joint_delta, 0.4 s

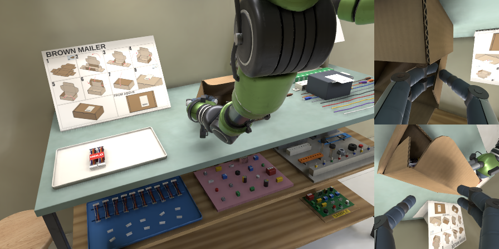R joints -20 7 92 -9 -71 -101, 547 7 189, 7 57 -82, -67 64 38, 70, tips 0 -44 145, 12 42 147, -12 43 147. L joints -11 -7 56 -141 -46 50, 531 151 96, 90 -40 -15, 42 90 12, 0, tips 0 12 145, 12 -6 146, -12 -4 145. Torso joints 809. Base. Camera -229 453 443, 84 -27 -47, -34 -94 -8

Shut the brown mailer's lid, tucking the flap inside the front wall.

R466573359523488495501t500500500i500500500m500501500 L500499500499501499500t500493498i500511494m500502499 B500500500
